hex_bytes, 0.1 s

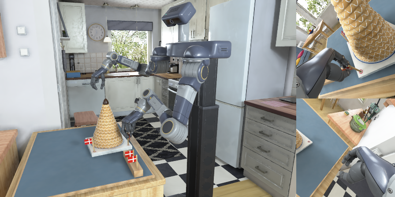R -337 257 1456, -1 100 0, -85 -1 -52, 23, tips 15 28 124, 24 66 125, 6 65 125, -10 40 66, -22 39 60. L -106 450 1086, -4 100 -8, 87 7 48, 0, tips 15 -39 124, 24 -53 125, 7 -55 125, -10 -43 56, -22 -42 51. Base. Camera 547, 0 22 97, 100 1 0

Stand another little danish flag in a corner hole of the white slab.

800800800800800800C34800800800800800800800800800800800800800800800800800800800800800E887FF8238008007D17FF7FF7E87FF80180E81A80480D819800800800
